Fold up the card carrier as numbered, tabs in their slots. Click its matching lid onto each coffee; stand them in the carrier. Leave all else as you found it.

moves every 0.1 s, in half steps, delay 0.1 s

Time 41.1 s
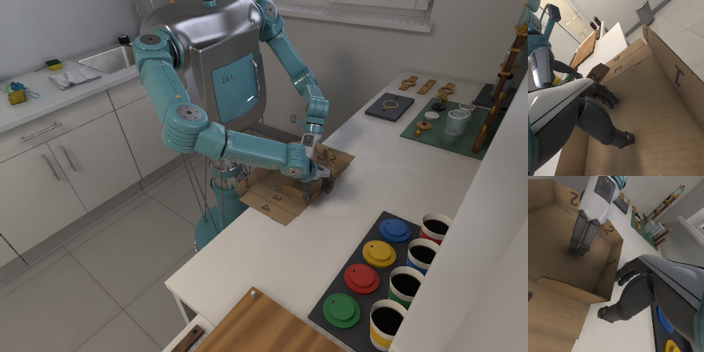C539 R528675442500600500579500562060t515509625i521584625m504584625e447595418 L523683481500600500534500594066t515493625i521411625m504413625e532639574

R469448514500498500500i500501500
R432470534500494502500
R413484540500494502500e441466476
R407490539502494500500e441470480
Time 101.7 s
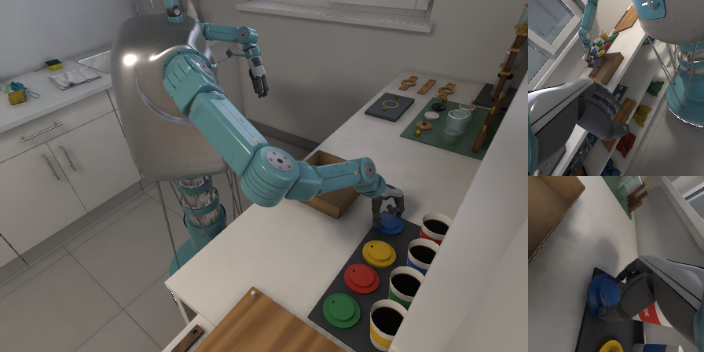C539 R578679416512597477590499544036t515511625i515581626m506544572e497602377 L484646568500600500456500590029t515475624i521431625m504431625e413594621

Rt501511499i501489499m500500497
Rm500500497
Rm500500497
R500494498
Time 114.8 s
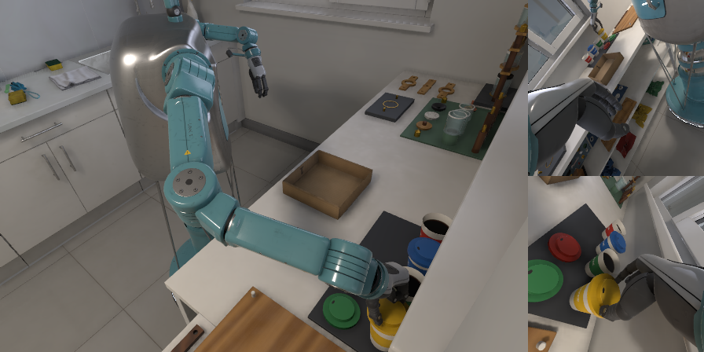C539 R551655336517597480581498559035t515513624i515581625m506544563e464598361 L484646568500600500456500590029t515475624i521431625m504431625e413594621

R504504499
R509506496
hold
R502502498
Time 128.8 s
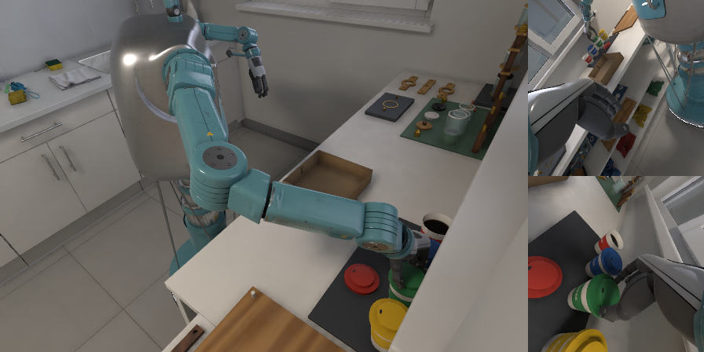C539 R568654354516597480581498559036t515512624i516580625m506545563e475588361 L484646568500600500456500590029t515475624i521431625m504431625e413594621

R502504502
R502512502
R500522502
R500524500
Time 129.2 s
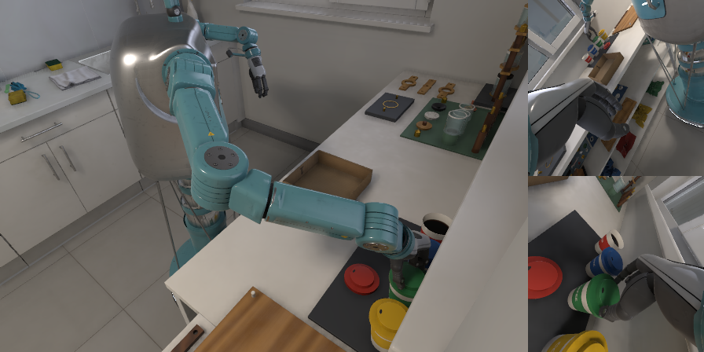C539 R568656355516597480581499559036t515512624i516580625m506545563e476588362 L484646568500600500456500590029t515475624i521431625m504431625e413594621

R500524500
R496534499
R496540499
R494542499
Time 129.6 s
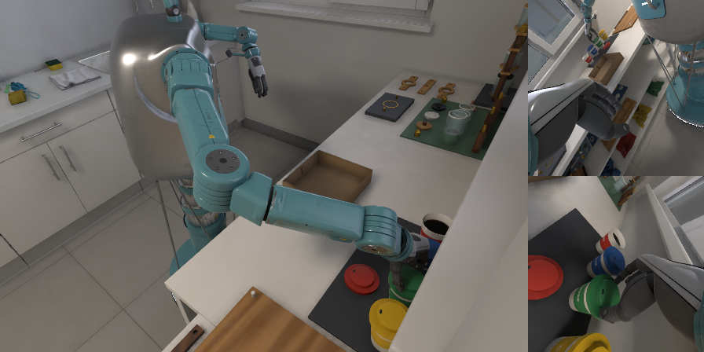C539 R568657355517596479581498559037t513510624i515578625m506545563e476591362 L484646569500600500456500590029t515475624i521431625m504431625e413594621

R494542497
hold
hold
hold
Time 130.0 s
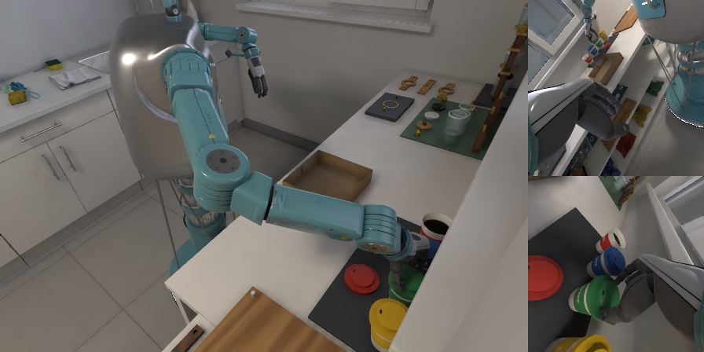C539 R569658355517596479581498558037t512508624i515577625m506545563e477591362 L484646569500600500456500590029t515475624i521431625m504431625e413594621

R493520493e498496498
R493500493e497480493
R497492495
R498486500
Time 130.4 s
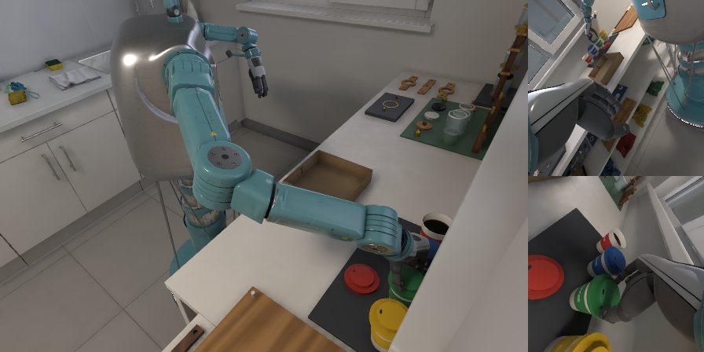C539 R568657355516597479581499559036t514511624i515579625m506545563e477588362 L484646568500600500456500590029t515475624i521431625m504431625e413594621

hold
Rt499511499i500489499
hold
hold
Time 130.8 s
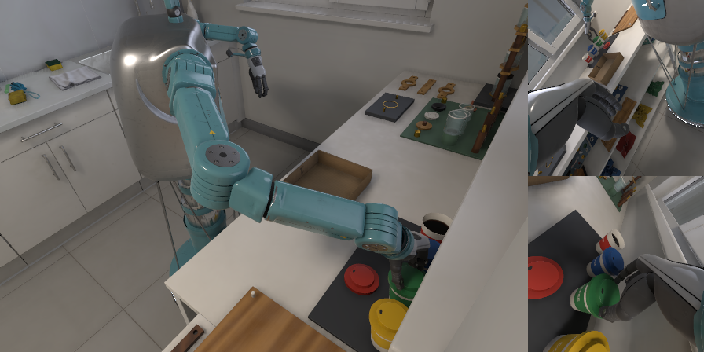C539 R568656355516597480581499559036t515511624i515579625m506545563e476587361 L484646568500600500456500590029t515475624i521431625m504431625e413594621

hold
hold
hold
hold
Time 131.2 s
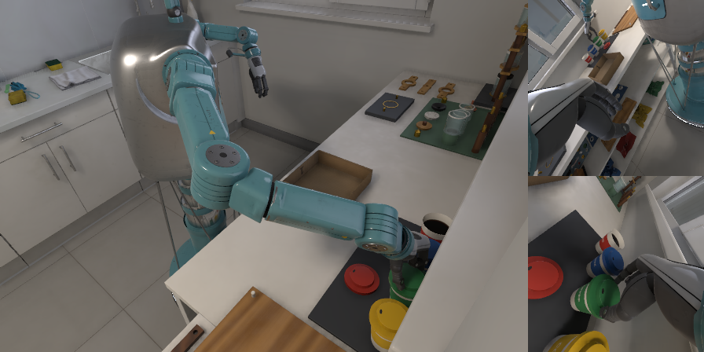C539 R568656355516597480581498559036t514511624i515579625m506545563e476587361 L485646568500600500456500590029t515475624i521431625m504431625e413594621

hold
hold
hold
hold
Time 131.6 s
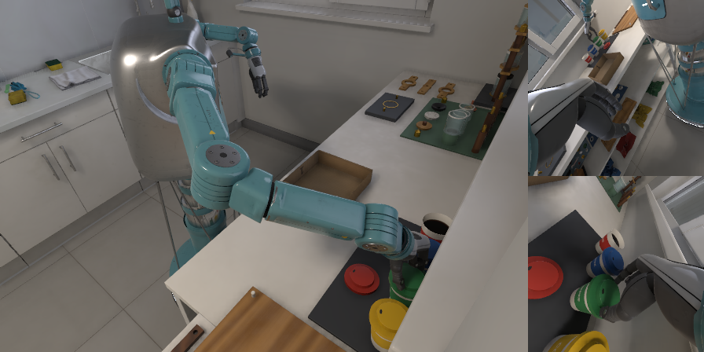C539 R568656355516597480581498559036t514511624i515579625m506545563e476587361 L485646568500600500456500590029t515475624i521431625m504431625e413594621

hold
hold
hold
hold
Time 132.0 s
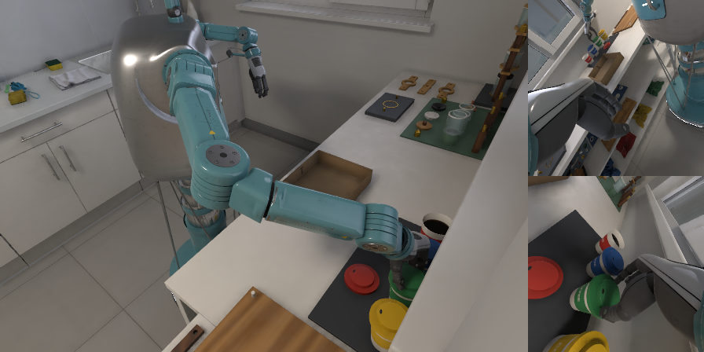C539 R568656355516597480581498559036t514511624i515579625m506545563e476587361 L485646568500600500456500590029t515475624i521431625m504431625e413594621

hold
hold
Rt499511499i502489499
hold
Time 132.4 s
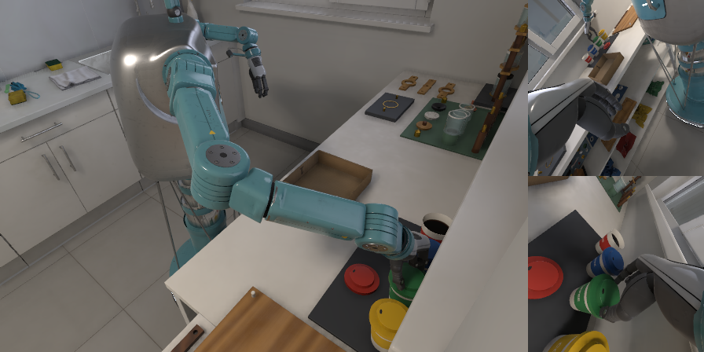C539 R568656355516597480581498559036t514511624i515579625m506545563e476587361 L485646568500600500456500590029t515475624i521431625m504431625e413594621

hold
hold
hold
hold
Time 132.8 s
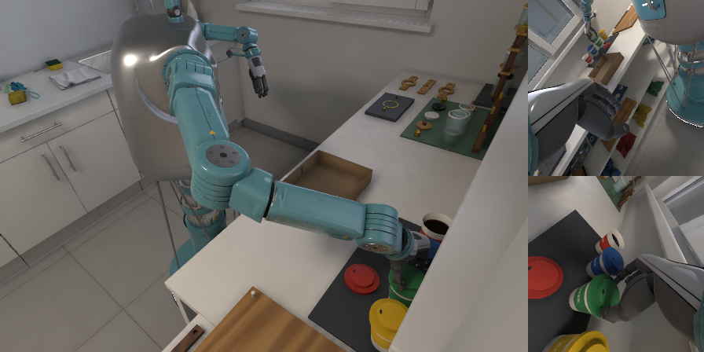C539 R568656355516597480581498559036t512512624i516580625m506545563e476587361 L485646568500600500456500590029t515475624i521431625m504431625e413594621

hold
R500506500
R500512500t501508500i500492499
Rt500503500i500497500
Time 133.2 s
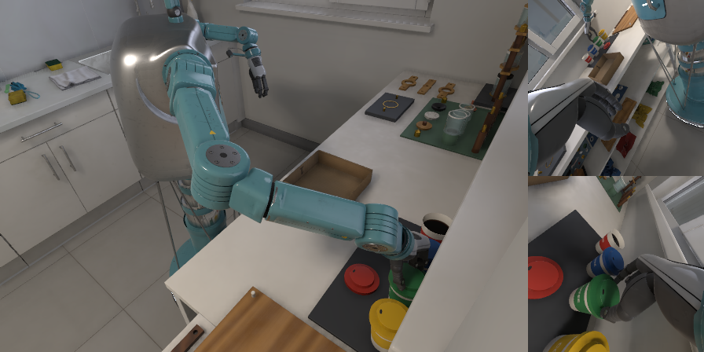C539 R568656355516597480581498559036t512512624i516580625m506545563e476587361 L484646568500600500456500590029t515475624i521431625m504431625e413594621

Rt500499500i500501500
Rt500499500i500502500
Rt500499500i500502500
Rt500498500i500502500
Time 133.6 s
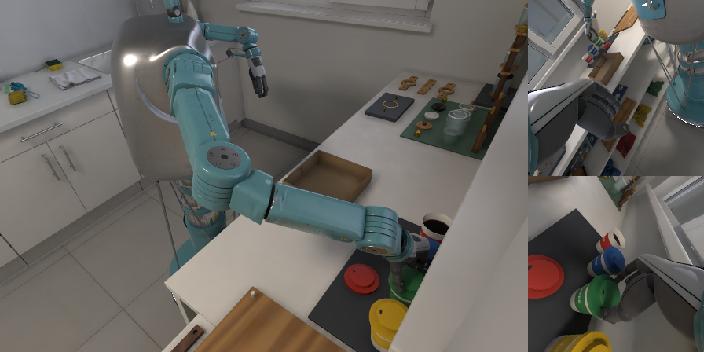C539 R568657355516597480581498559038t512510624i516581625m506545563e476588362 L484646568500600500456500590029t515475624i521431625m504431625e413594621

Rt500496500i500504500
Rt501496500
Rt501499500m500499503e496506501
Rt502501500m500499507e495528503
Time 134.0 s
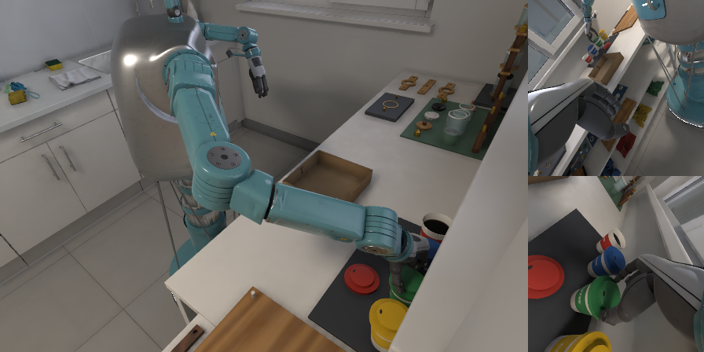C539 R568657355516597480581498559044t512506624i516585625m506545563e476588362 L484646568500600500456500590029t515475624i521431625m504431625e413594621

Rt502501500m500498507e488548508
R500500500t502501500i499501500m500499507e489558512
Rm500500505e493560517
Re498560520
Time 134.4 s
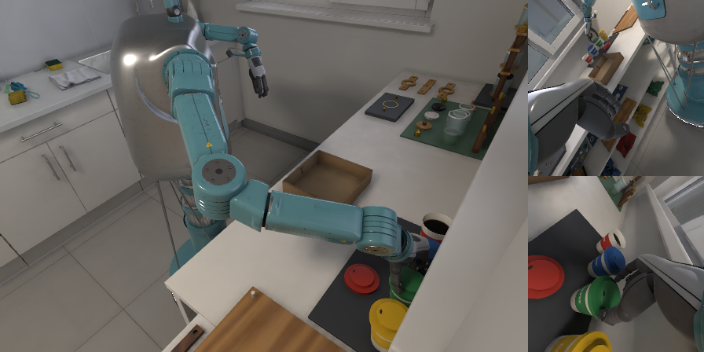C539 R568657355516597480581498559043t514507624i516586625m506543570e474596363 L484646568500600500456500590029t515475624i521431625m504431625e413594621

Re501558525
Rm500500501e504546523
hold
hold
